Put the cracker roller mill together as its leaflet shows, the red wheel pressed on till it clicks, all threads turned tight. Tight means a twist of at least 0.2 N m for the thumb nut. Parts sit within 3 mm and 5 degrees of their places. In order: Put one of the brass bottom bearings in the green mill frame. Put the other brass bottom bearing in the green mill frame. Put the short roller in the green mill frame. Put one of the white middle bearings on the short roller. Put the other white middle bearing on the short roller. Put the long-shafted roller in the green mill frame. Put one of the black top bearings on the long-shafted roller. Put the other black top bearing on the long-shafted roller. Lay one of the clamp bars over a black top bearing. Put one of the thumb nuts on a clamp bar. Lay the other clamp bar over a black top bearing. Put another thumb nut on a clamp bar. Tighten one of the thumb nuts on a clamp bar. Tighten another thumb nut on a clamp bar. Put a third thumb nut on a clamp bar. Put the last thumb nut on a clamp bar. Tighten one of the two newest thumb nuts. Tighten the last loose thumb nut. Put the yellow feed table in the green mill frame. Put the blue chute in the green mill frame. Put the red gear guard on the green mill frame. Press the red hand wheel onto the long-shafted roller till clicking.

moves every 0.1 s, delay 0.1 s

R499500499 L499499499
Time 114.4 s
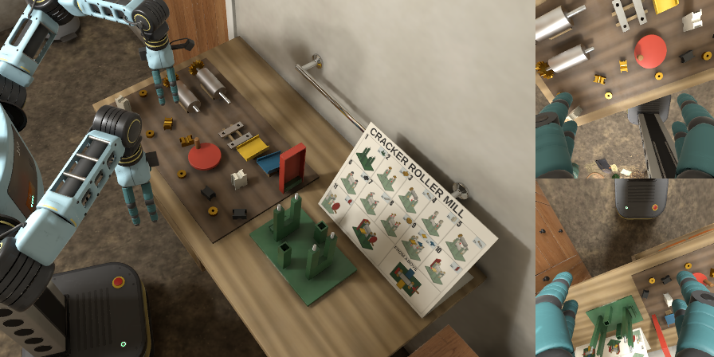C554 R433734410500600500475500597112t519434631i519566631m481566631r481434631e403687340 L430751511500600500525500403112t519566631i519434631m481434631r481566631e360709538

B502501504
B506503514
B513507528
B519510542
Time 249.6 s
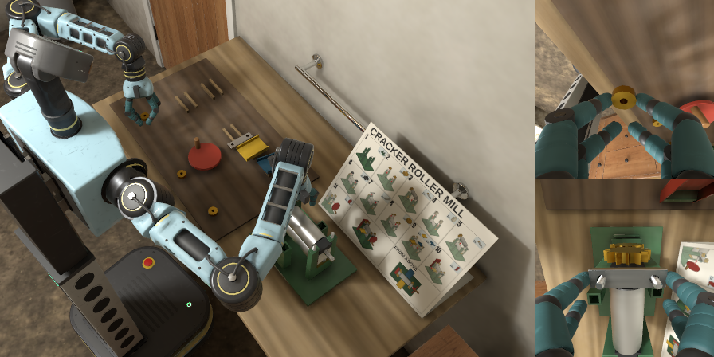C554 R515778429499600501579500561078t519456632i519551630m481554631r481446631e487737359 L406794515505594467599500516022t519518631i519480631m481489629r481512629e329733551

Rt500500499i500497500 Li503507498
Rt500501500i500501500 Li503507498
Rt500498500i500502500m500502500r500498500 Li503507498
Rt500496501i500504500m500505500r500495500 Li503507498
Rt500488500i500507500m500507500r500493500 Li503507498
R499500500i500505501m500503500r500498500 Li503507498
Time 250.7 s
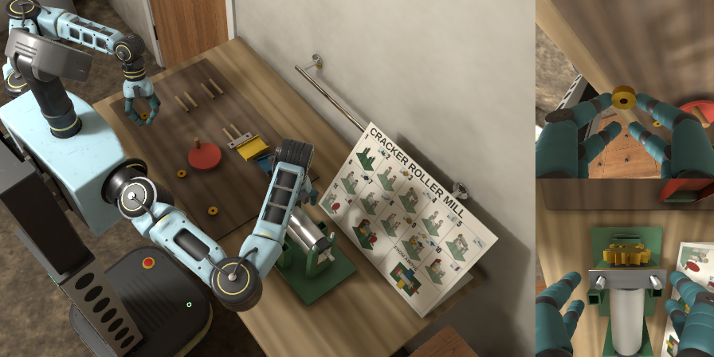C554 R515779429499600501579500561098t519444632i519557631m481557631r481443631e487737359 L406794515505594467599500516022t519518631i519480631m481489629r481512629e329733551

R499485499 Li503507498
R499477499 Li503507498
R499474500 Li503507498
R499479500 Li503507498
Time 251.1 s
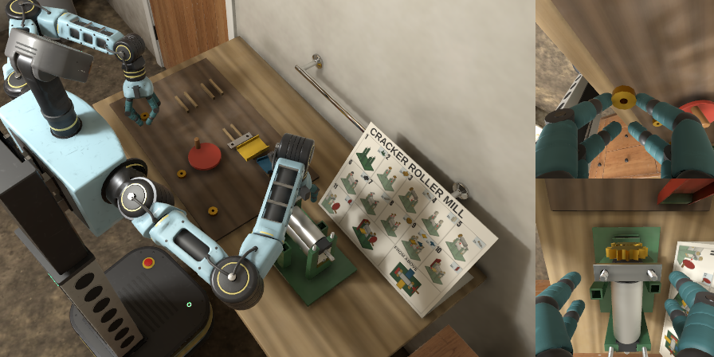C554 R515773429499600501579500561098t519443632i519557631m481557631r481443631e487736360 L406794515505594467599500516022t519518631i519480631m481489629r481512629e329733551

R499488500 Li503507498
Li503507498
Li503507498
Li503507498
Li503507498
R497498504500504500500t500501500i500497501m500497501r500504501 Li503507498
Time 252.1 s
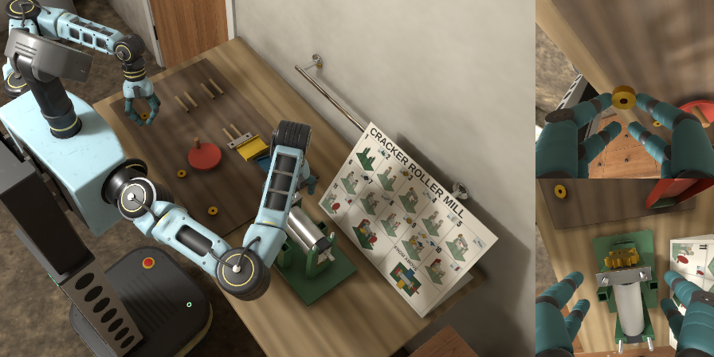C554 R513767435499600501590501544090t519446632i519553633m481552633r481449632e490734363 L406794515505594467599500516022t519518631i519480631m481489629r481512629e329733551

R475498553499554500500t500503500i500495500m500495500r500506500e520472537 Li503507498
R473500557500558500500t500497499i500504499m500505499r500496499 Li503507498
R471504558500560500500t500499499i500504499m500504499r500495499 Li503507498
R471507559500560500500 Li503507498
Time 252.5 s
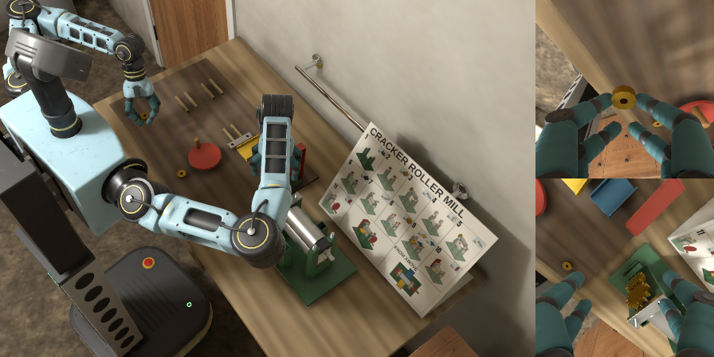C554 R504767454499600500598501479089t519446632i519551632m481552632r481450632e497724377 L406794515505594467599500516022t519518631i519480631m481489629r481512629e330733551

R472510558500561500500i500502499e511479555 Li503507498
R472514559501561500500e507481557 Li503507498
R473521559501561500500e503485559 Li503507498
R473530559501560499500e499490562 Li503507498
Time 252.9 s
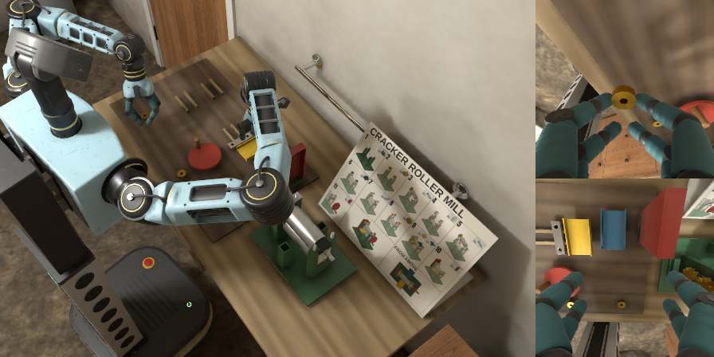C554 R493771475499600499556500417092t519446631i519554631m481555632r481446631e501716397 L406794515505594467599500516022t519518631i519480631m481489629r481512629e330733551

R473539559501560499500 Li503507498
R473544559501560499500 Li503507498
R473547559502560499500 Li503507498
R474548556502558499500 Li503507498
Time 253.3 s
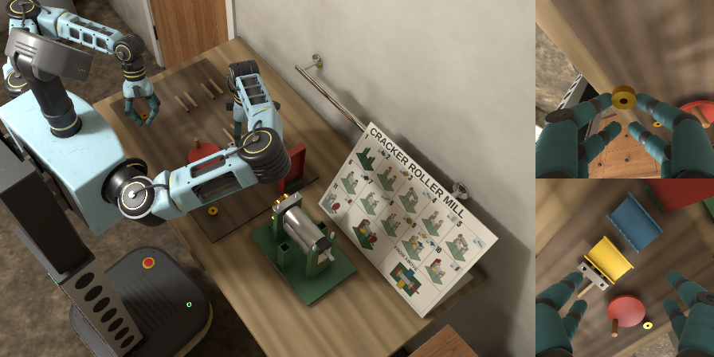C554 R483785497500600498483498401092t519446631i519554631m481555632r481446631e499714421 L406794515505594467599500516022t519518631i519480631m481489629r481512629e329733551

R476548551502553499500 L499499499i503507498
R480543542502544499500 Li503507498
R486537530502531499500 Li503507498
R492526517502519500500 Li503507498
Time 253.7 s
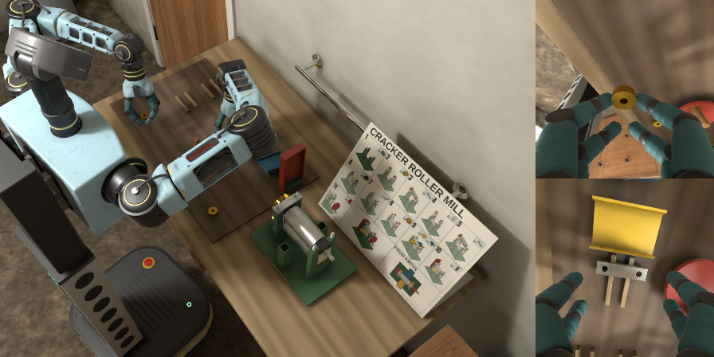C554 R475802515500600498429499430092t519446631i519554631m481555632r481446631e491721442 L406794515505594467599500516022t519518631i519480631m481489629r481512629e329733551

R497513507502509500500 Li503507498
R499504501 Li503507498
Li503507498
Li503507498
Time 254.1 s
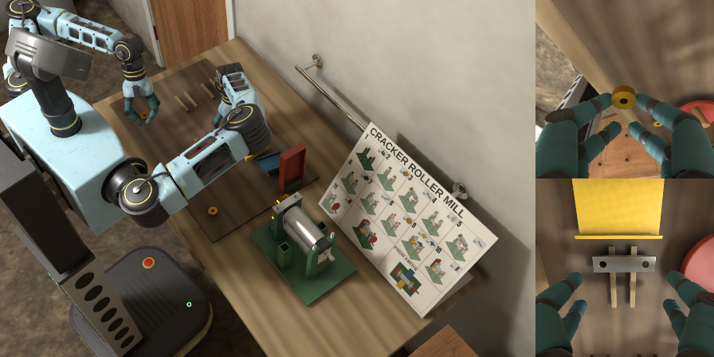C554 R473807518500600500421500439092t519446631i519554631m481555632r481446631e489725447 L406793515506594467599500516022t519518631i519480631m481489629r481512629e329733551

Li503507498
Li503507498
Li503507498
R501500498 Li503507498
Li503507498
R501500498 Li503507498
Li503507498
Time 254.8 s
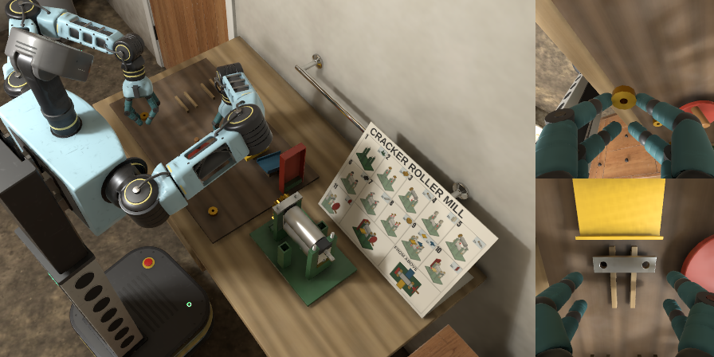C554 R473807518500600500421500439092t519446631i519554631m481555632r481446631e489725447 L406794515506594467599500516022t519518631i519480631m481489629r481512629e329733551

Li503507498
Li503507498
R500501498 Li503507498
R501508496e499501502 Li503507498
R502517495500501500500 Li503507498
R502520496 Li503507498
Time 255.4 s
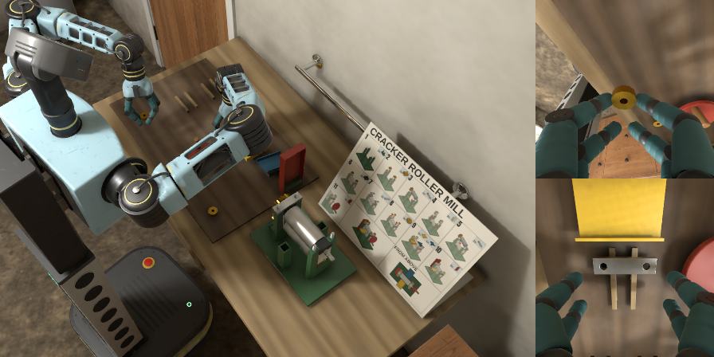C554 R474808517500600500421500439092t519446631i519554631m481555632r481446631e489725447 L406793515506594467599500516022t519518631i519480631m481489629r481512629e329733551

R501517497 Li503507498
R500510498 Li503507498
Li503507498
Li503507498
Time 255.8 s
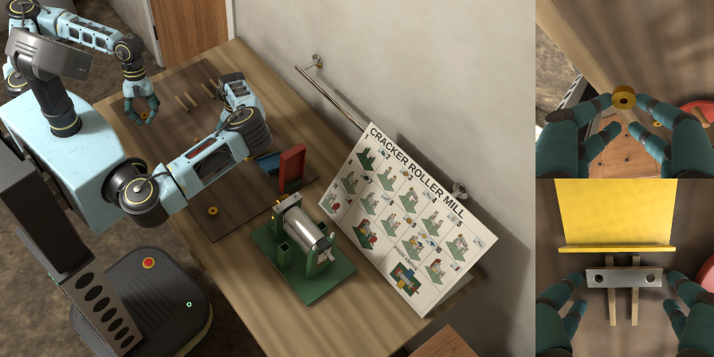C554 R474814517500600500420500440092t519446631i519554631m481555632r481446631e489728448 L406794515506594467599500516022t519518631i519480631m481489629r481512629e329733551

Li503507498
Li503507498
Rt500508501i500495501 Li503507498
Li503507498
Rt500507500i500495501 Li503507498
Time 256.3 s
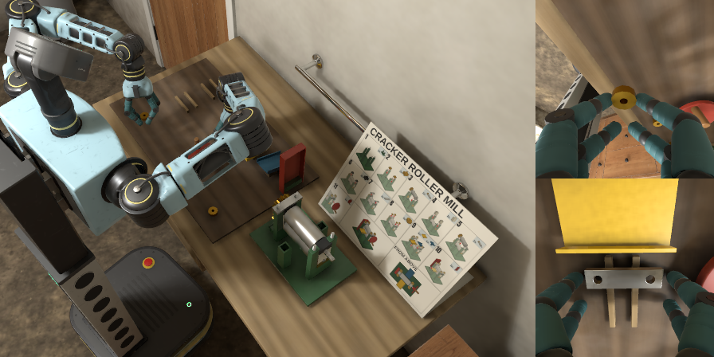C554 R474815516500600500420500440090t519448631i519554631m481555632r481446631e489728448 L406794515506594467599500516022t519518631i519480631m481489629r481512629e329733551

Rt500505499i500497500 Li503507498
Rt500504499i500498500 Li503507498
Rt500505499i500498500 Li503507498
Rt500505500i500497500 Li503507498
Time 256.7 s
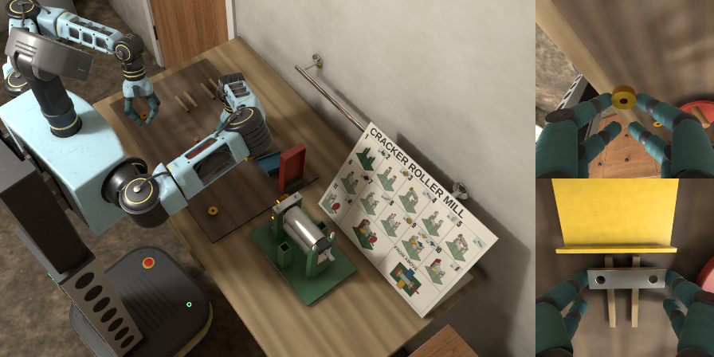C554 R474815517500600500420500440079t519455631i519551632m481555632r481446631e489728448 L406794515506594467599500516022t519518631i519480631m481489629r481512629e329733551

Rt500505500 Li503507498
Rt500504501 Li503507498
Rt500503502 Li503507498
Rt500501502 Li503507498
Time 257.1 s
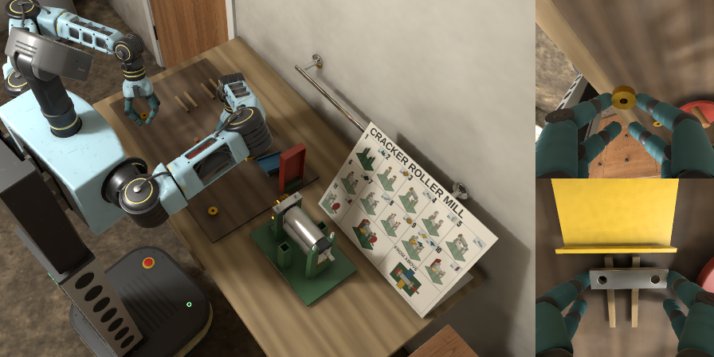C554 R474815517500600500420500440079t519457631i519552631m481555632r481446631e489728448 L406794515506594467599500516022t519518631i519480631m481489629r481512629e329733551

Li503507498
Li503507498
Li503507498
R500498499 Li503507498
R500489499 Li503507498
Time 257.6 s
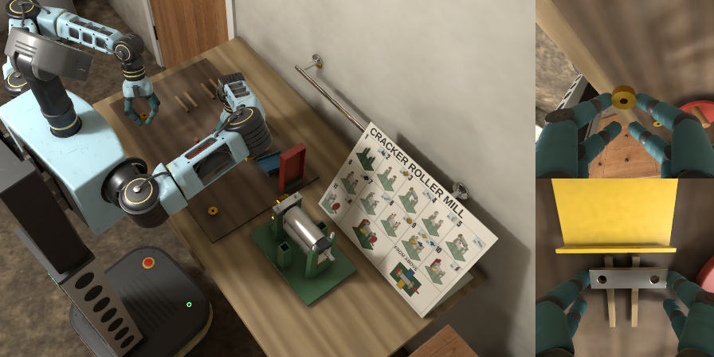C554 R474815516500600500420500440079t519456632i519552631m481555632r481446631e489728448 L406793515506594467599500516022t519518631i519480631m481489629r481512629e329733551

R500478499 Li503507498
R500470499 Li503507498
R499470498 Li503507498
R499479498 Li503507498
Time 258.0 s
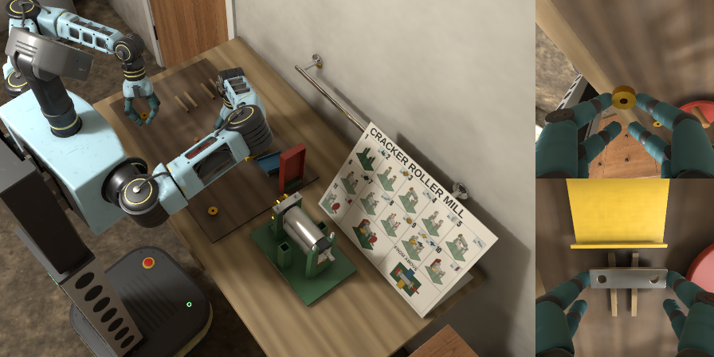C554 R474809517500600500420500440079t519456633i519551631m481555632r481446631e489725447 L406794515506594467599500516022t519518631i519480631m481489629r481512629e329733551

Li503507498
Li503507498
Li503507498
Li503507498
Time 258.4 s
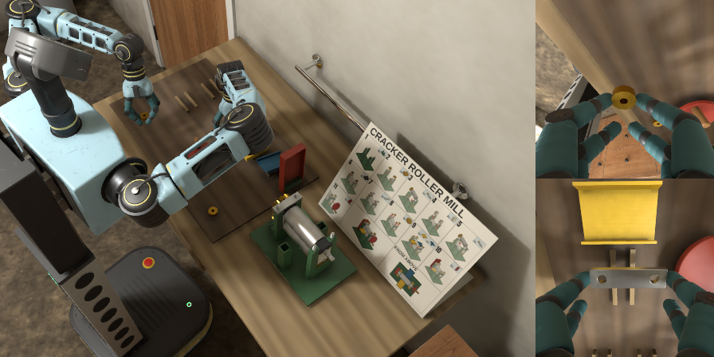C554 R474803517500600500420500440079t519456633i519551631m481555632r481446631e489722446 L406794515506594467599500516022t519518631i519480631m481489629r481512629e329733551

R501498497 Li503507498
R505491490 Li503507498
R510482479 Li503507498
R517470465 Li503507498
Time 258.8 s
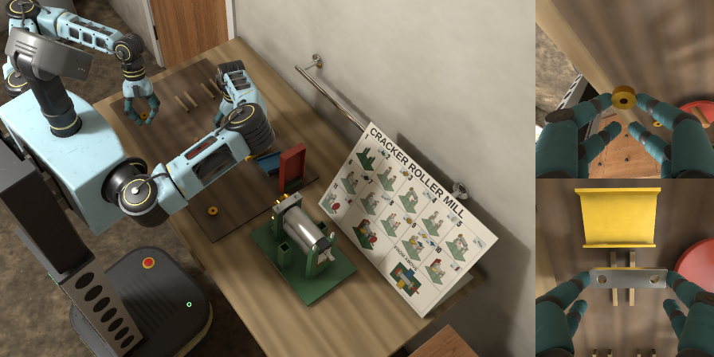C554 R475802515500600500420500440079t519456633i519551631m481555632r481446631e490722445 L406794515506594467599500516022t519518631i519480631m481489629r481512629e329733551

R523462453499500499500 Li503507498
R528456443 Li503507498
R530454438 Li503507498
R532454435e509486431 Li503507498
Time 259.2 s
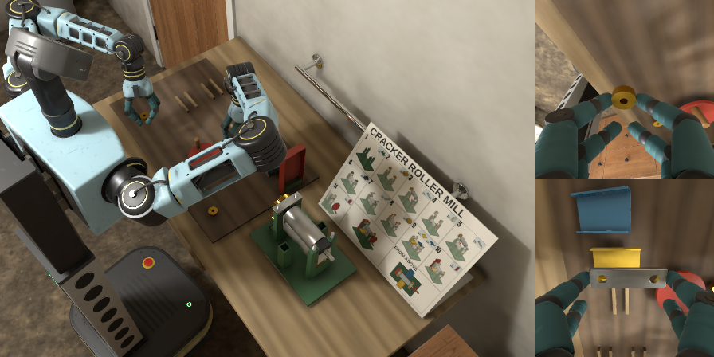C554 R484788498501600501420501440079t519456633i519551631m481555632r481446631e497714428 L406794515506594467599500516022t519518631i519480631m481489629r481512629e329733551

R532457434498500500500e503490431 Li503507498
R533463432 Li503507498
R534470429497499500500 Li503507498
R536479426 Li503507498
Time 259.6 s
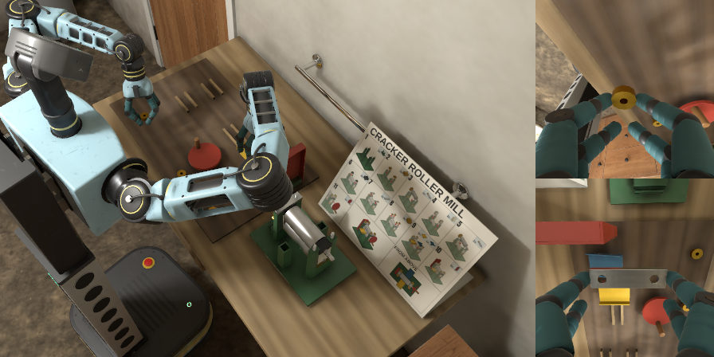C554 R497774475501600501420501440079t519456633i519551631m481555632r481446631e500711402 L406793515506594467599500516022t519518631i519480631m481489629r481512629e329733551

R537486425 Li503507498
R537490424497500499500 Li503507498
R537492424 Li503507498
R536493424 Li503507498
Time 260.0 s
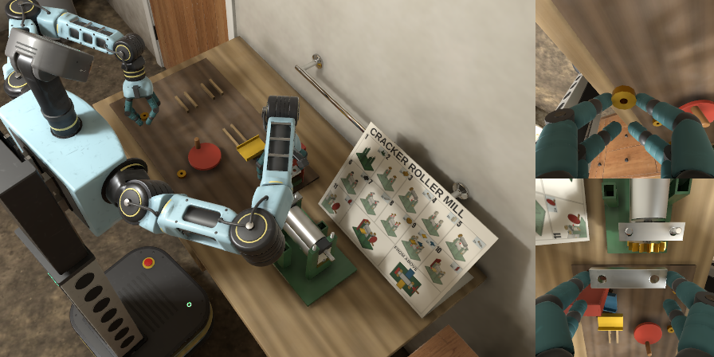C554 R511768449502600500421501439079t519456633i519551631m481555632r481446631e497721377 L406793515506594467599500516022t519518631i519480631m481489629r481512629e329733551

R536495424497500499500 Li503507498
R535498427 Li503507498
R532502432 Li503507498
R526506445 Li503507498
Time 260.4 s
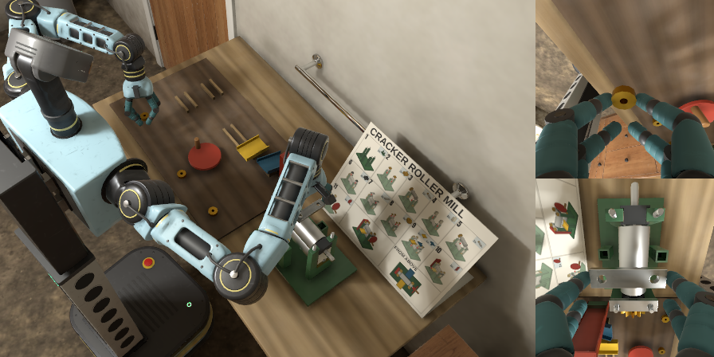C554 R525767422502600499421501439079t519456633i519551631m481555632r481446631e489735362 L406793515506594467599500516022t519518631i519480631m481489629r481512629e329733551

R518507459497500499500 Li503507498
R510505477 Li503507498
Li503507498
Li503507498
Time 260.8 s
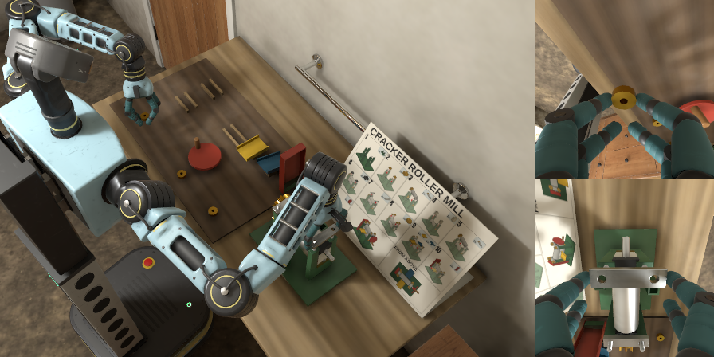C554 R532770409502600497421500439079t519456633i519551631m481555632r481446631e484741357 L406793515505594467599500516022t519518631i519480631m481489629r481512629e329733551

Li503507498
Li503507498
Li503507498
Li503507498
R498498500 Li503507498
R498498501 Li503507498
Li503507498
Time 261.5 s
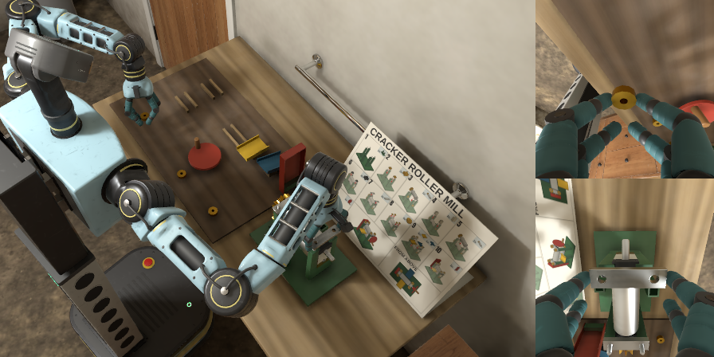C554 R532770409503600496421500439079t519456633i519551631m481555632r481446631e484741357 L406793515505594467599500516022t519518631i519480631m481489629r481512629e329733551

Li503507498
R498499500 Li503507498
Li503507498
Li503507498
R499502501 Li503507498
R499507502 Li503507498
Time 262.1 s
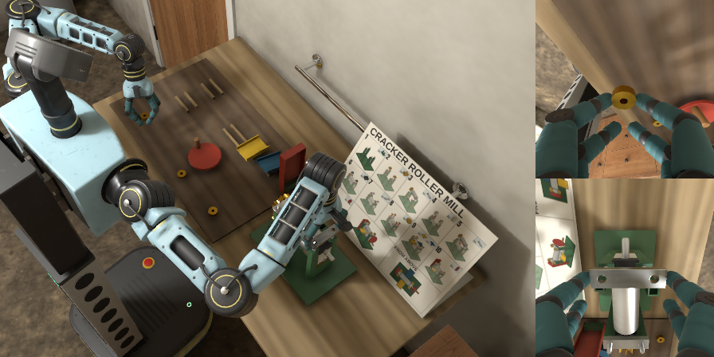C554 R532769409503600496421500439079t519456633i519551631m481555632r481446631e484741357 L406793515505594467599500516022t519518631i519480631m481489629r481512629e329733551

R499511503500499499500 Li503507498
R499510502 Li503507498
R499507501501500499500 Li503507498
Li503507498
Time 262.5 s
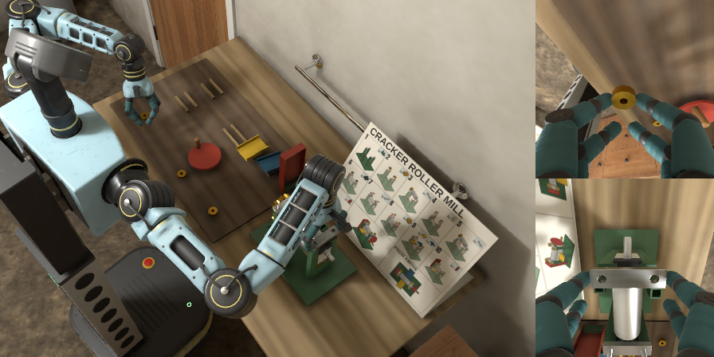C554 R532773410503600496421500438079t519456633i519551631m481555632r481446631e484742356 L406793515505594467599500516022t519518631i519480631m481489629r481512629e329733551

Li503507498
Li503507498
Li503507498
Li503507498
R498502500 Li503507498
R498507500 Li503507498
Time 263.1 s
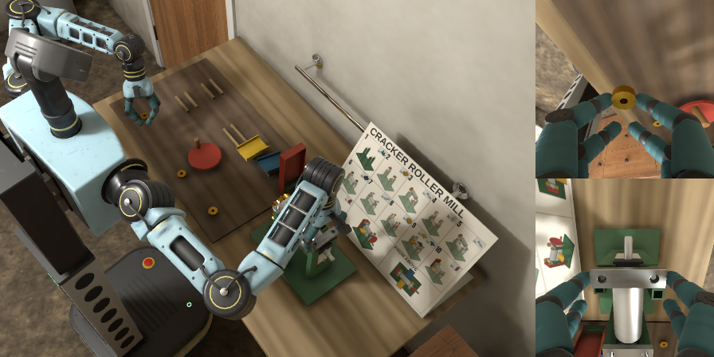C554 R532774410504600497421501438079t519456633i519551631m481555632r481446631e483742356 L406793515505594467599500516022t519518631i519480631m481489629r481512629e329733551

R499511499 Li503507498
R499511499 Li503507498
R499508500 Li503507498
Li503507498
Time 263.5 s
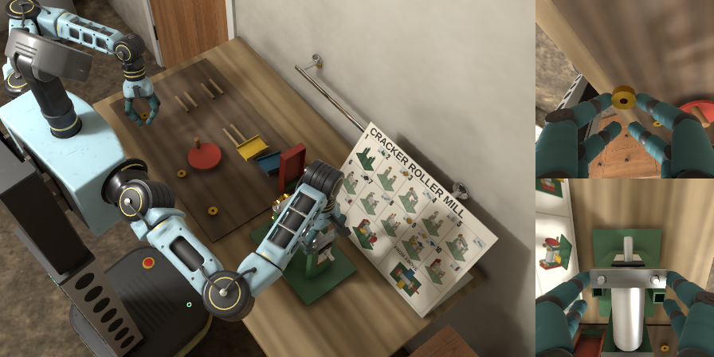C554 R532777410504600497421501438079t519456633i519551631m481555632r481446631e483743355 L406793515505594467599500516022t519518631i519480631m481489629r481512629e329733551

Li503507498
Li503507498
Li503507498
Li503507498
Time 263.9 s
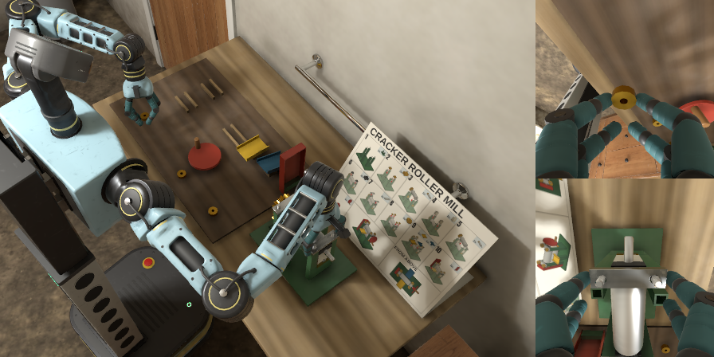C554 R532779410504600497421501438079t519456633i519551631m481555632r481446631e483743355 L406793515505594467599500516022t519518631i519480631m481489629r481512629e329733551

Rt500501500i500498500 Li503507498
Rt500499500i500499500 Li503507498
Rt500498500i500502500m500502500r500498500 Li503507498
Rt500496500i500505500m500505500r500495500 Li503507498
Rt500496500m500503500r500497500 Li503507498
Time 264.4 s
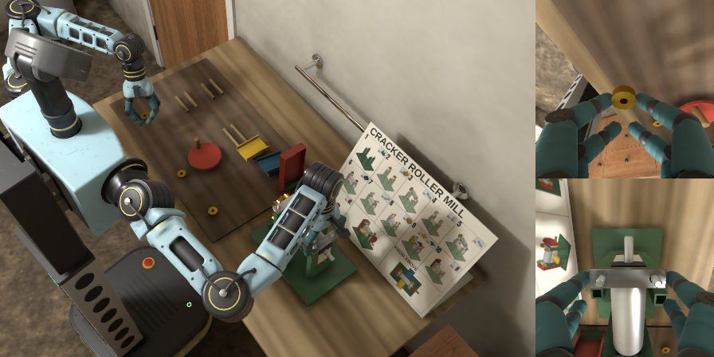C554 R532778410504600497421501438082t519454633i519552631m481556632r481445631e483743355 L406793515505594467599500516022t519518631i519480631m481489629r481512629e329733551

Rt500493500m500499500r500499500 Li503507498
Rt500493499m500498500 Li503507498
Rt500494499 Li503507498
Rt500496499 Li503507498
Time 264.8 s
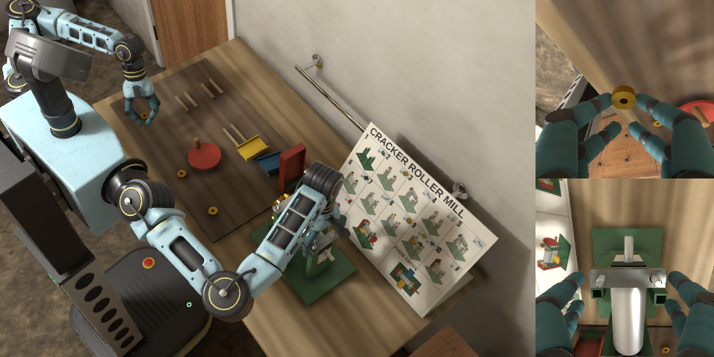C554 R532778410504600497421501438093t519447632i519556631m481556632r481443631e483743355 L406793515505594467599500516022t519518631i519480631m481489629r481512629e329733551

Li503507498
R499494499 Li503507498
R499486499t500499500 Li503507498
R498478500 Li503507498
R498475500 Li503507498
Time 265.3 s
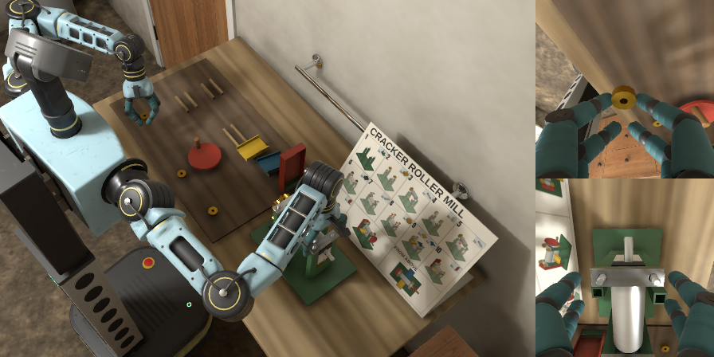C554 R532777410504600497421501438096t519444631i519556631m481556632r481443631e483743356 L406793515505594467599500516022t519518631i519480631m481489629r481512629e329733551

R499479500 Li503507498
R499488500 Li503507498
R499495500 Li503507498
Li503507498
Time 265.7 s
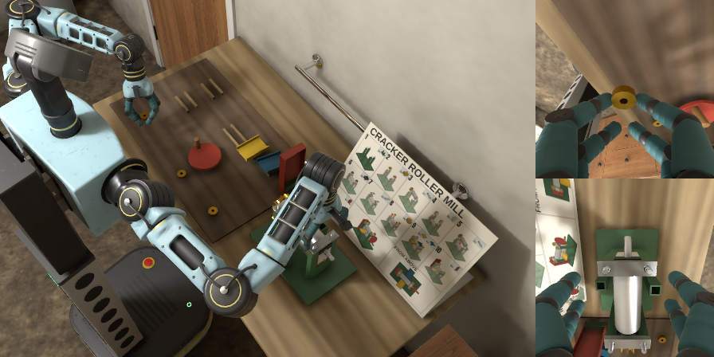C554 R532769410504600497421501438097t519443631i519556631m481556632r481443631e484741357 L406793515505594467599500516022t519518631i519480631m481489629r481512629e329733551

Li503507498
Li503507498
R494498503499498501500t500511500i500488500m500489500r500512500 Li503507498
R485495510499494502500 Li503507498
R473493520499488503500t500510500i500489500m500490500r500511500 Li503507498
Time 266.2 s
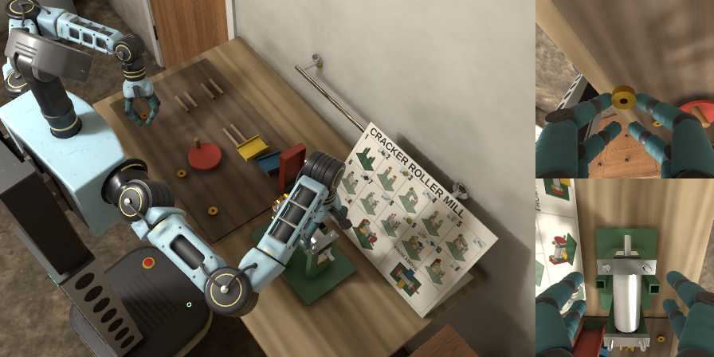C554 R531769411503600497422500437086t519449632i519551631m481552632r481448631e484741357 L406793515505594467599500516022t519518631i519480631m481489629r481512629e329733551

R462493532498482505500t500510500i500489500m500490500r500511500 Li503507498
R455495543498477507500t500511500i500489500m500490500r500512500 Li503507498
R452499553498474508500t500511500i500489500m500490500r500511500 Li503507498
R452504560499472509500t500511500i500489500m500489500r500512500 Li503507498
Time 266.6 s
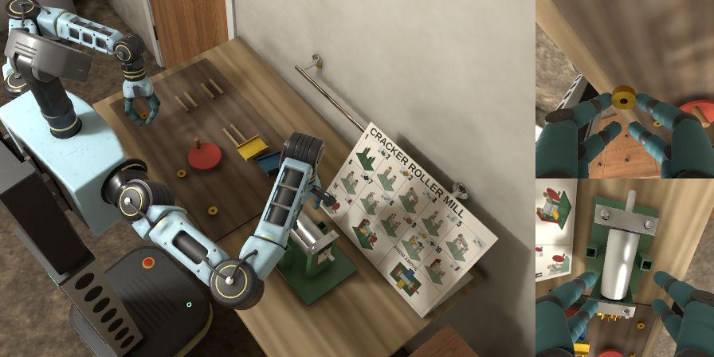C554 R518767423499600494439494421060t519462632i519538631m481540632r481461631e487737359 L406793515505594467599500516022t519518631i519480631m481489629r481512629e329733551

R453510562500473510500t500510500i500490500m500489500r500511500e524468537 Li503507498
R453516561501474510500t500506500i500495500m500495500r500505500 Li503507498
R452521557501476509500t500504499i500495499m500494499r500505499 Li503507498
R448525553502477509500t500504499i500494499m500494499r500506499 Li503507498
